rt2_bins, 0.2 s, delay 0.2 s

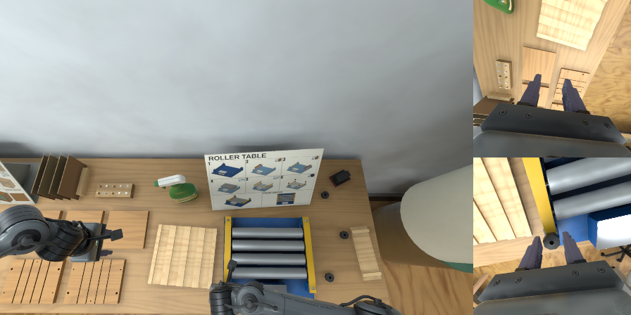R 82 35 94, 0 0 -100, -6 -100 0, 42. L 229 391 263, 0 1 -100, -100 0 0, 43. Base. Head 0 69. Camera 216 0 1011, 36 0 -93, 0 -100 0

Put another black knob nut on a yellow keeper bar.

0 130 100 136 128 128 121 115 128 128 128 128 128 128 139 128 128 128 128 128
